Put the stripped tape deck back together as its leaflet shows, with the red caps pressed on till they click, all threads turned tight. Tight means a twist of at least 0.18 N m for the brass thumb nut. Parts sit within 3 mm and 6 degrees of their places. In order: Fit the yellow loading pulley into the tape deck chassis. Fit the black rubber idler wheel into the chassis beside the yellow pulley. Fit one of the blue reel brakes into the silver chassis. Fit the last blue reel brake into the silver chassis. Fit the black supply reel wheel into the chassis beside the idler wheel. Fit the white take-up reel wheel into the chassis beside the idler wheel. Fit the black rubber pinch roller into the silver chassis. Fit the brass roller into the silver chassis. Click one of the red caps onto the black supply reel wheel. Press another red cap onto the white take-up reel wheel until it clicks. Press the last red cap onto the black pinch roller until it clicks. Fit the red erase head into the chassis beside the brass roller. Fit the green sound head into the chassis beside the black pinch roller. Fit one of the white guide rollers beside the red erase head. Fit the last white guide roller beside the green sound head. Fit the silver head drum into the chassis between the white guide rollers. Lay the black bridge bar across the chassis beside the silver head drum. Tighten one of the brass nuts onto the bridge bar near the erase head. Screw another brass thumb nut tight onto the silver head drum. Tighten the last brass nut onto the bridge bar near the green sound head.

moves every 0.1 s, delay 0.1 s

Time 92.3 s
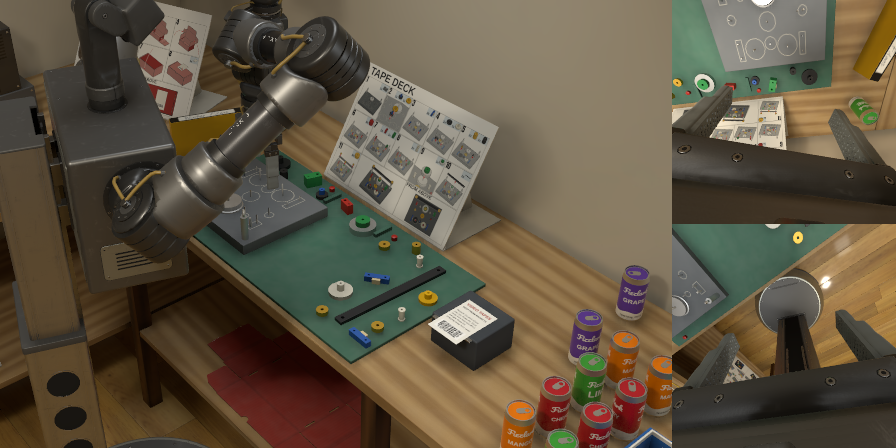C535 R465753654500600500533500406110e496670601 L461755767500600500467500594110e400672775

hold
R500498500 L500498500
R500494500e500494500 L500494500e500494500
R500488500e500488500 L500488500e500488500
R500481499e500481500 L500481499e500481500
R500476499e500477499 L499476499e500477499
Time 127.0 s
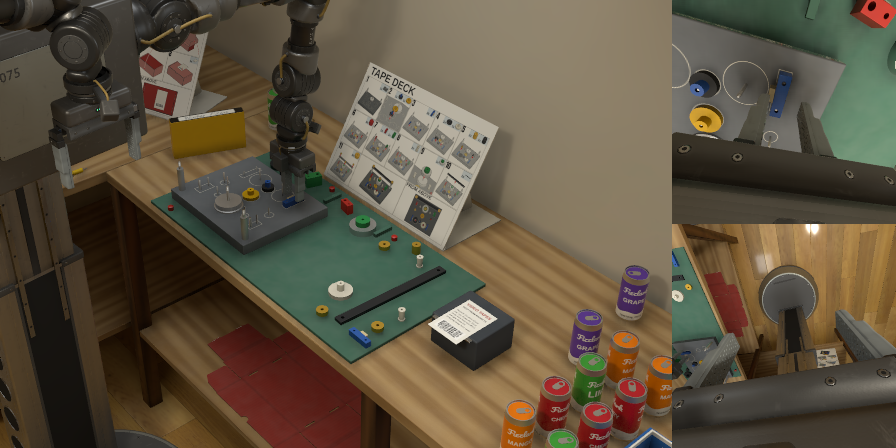C535 R409707580500600500428500430110e374623529 L475822737500600500566500425033e486690741

L525491427500471500500
L526496425500470500500
L526499424500470500500
L526500423500470500500
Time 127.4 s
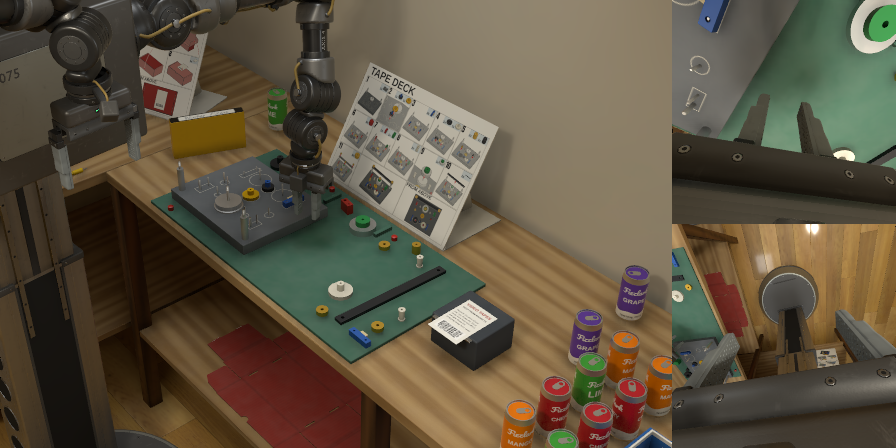C535 R409707580500600500428500430110e374623529 L484817708500600500590500456033e488690739

L526501423500469500500e515544471
L526503424500469500500
L527504423501469500500
L525505425501470501500
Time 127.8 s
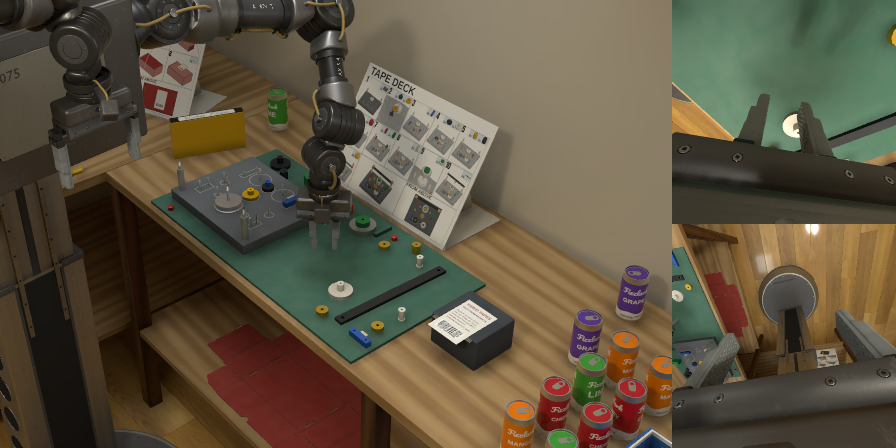C535 R409707580500600500428500430110e374623529 L494818679501600499600499495033e493706729

L525506424500470500500
L525508424500469500500
L525510425500470500500
L523512431501472500500
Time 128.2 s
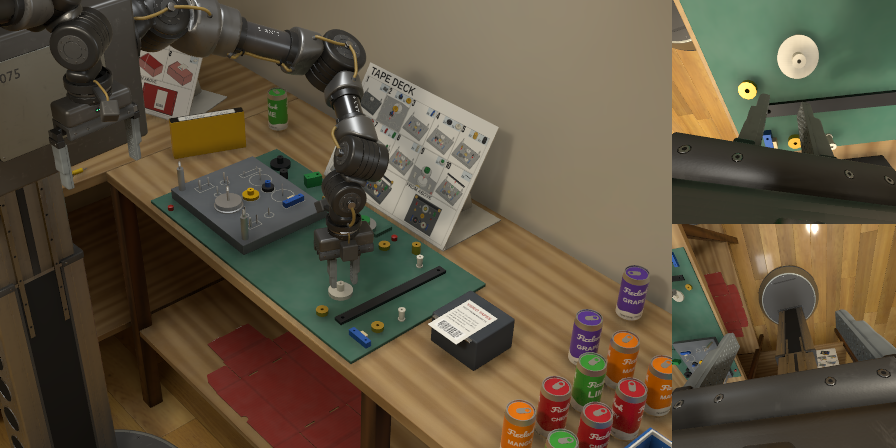C535 R409707580500600500428500430110e374623529 L504821651500600500594500534033e498722708

L520514440501476499500
L514516456501482499500
L509517473500489499500
L504513489
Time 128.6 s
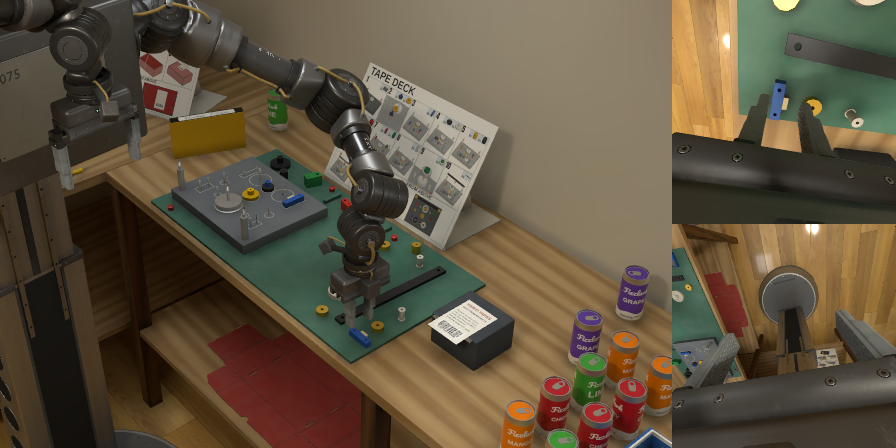C535 R409707579500600500428500430110e374623529 L511826630500600501580500560033e500733685

hold
hold
hold
hold
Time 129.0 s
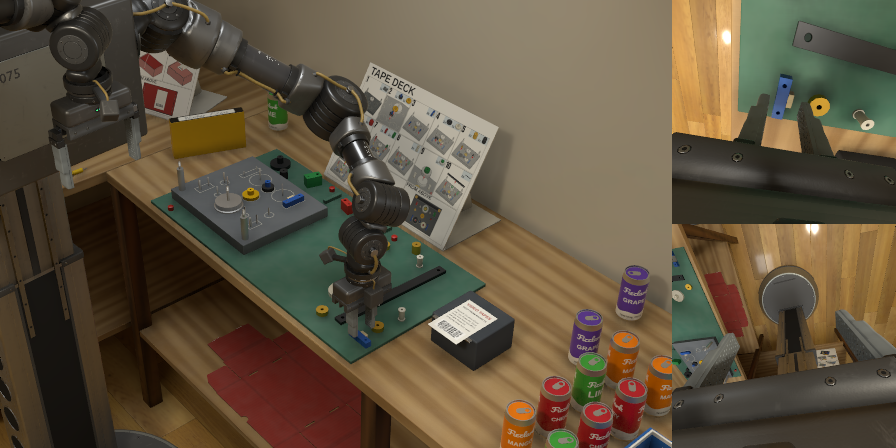C535 R409707580500600500428500430110e374623529 L512829628500600500579500562033e499735682

L500507500
L500513500
L499516501e498504495
L500512500
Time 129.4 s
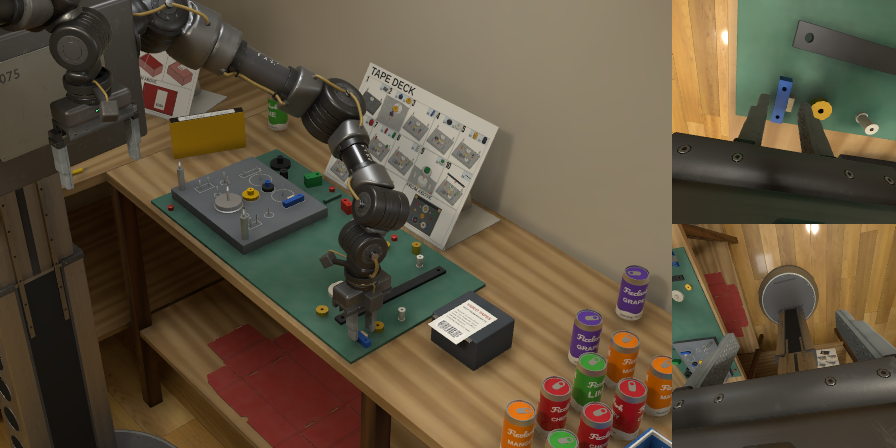C535 R409707580500600500428500430110e374623529 L512832628500600500579500562033e498736681

L500507500
L500503500
hold
hold
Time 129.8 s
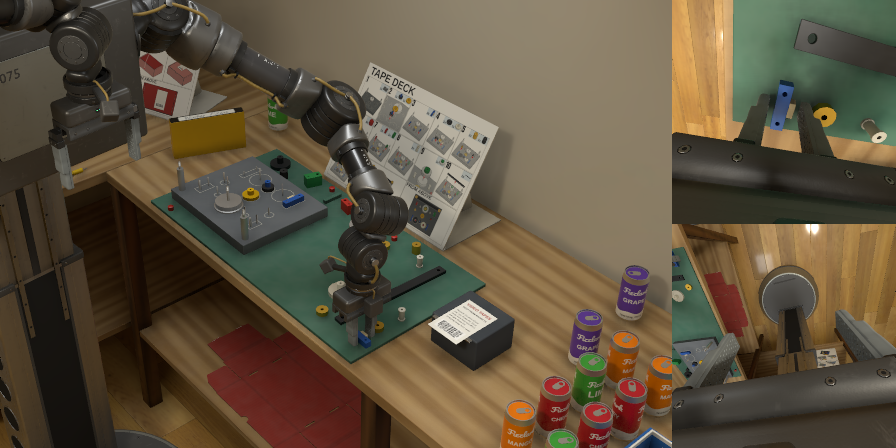C535 R409707580500600500428500430110e374623529 L512834628500600500579500561033e498736680

hold
L500500500500500500467
hold
hold
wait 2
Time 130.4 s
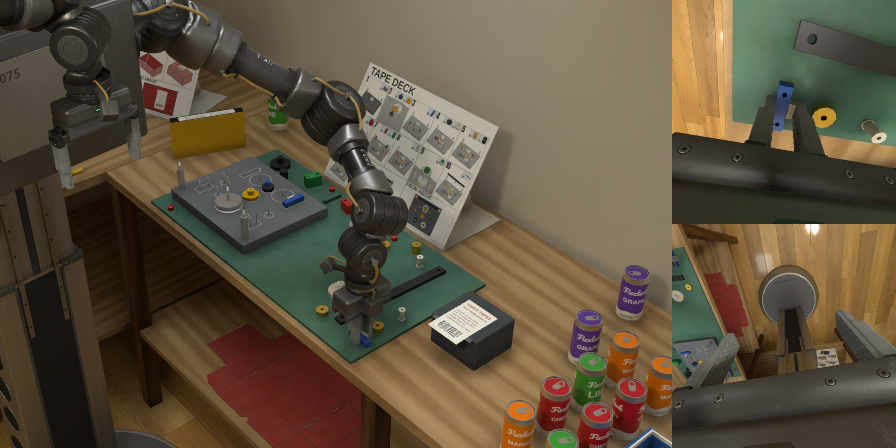C535 R409707580500600500428500430110e374623529 L512834628500600500579500561020e498736680

hold
L499495502
L497486505500502500500
L492479518500506500500
L483477537500512500500
L475480556500516501500
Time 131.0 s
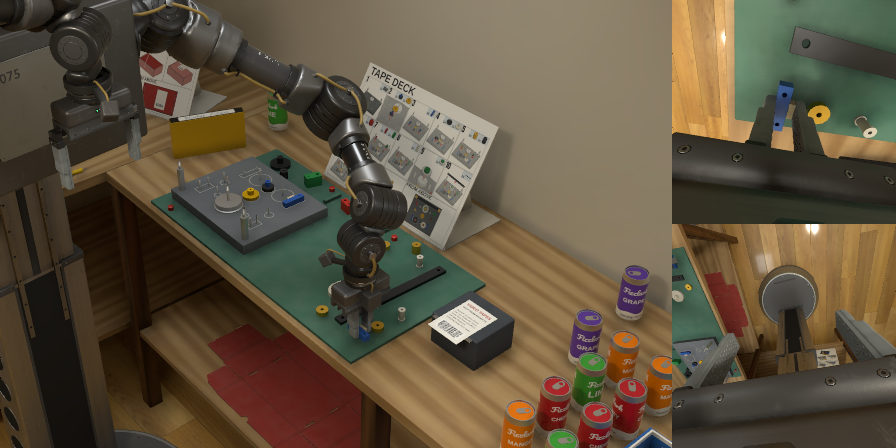C535 R409707579500600500428500430110e374623529 L511830630501600500581500559020e499734684

L470483565500519501500
L469486568500521501500
L469488567500521501500
L470489567500521501500
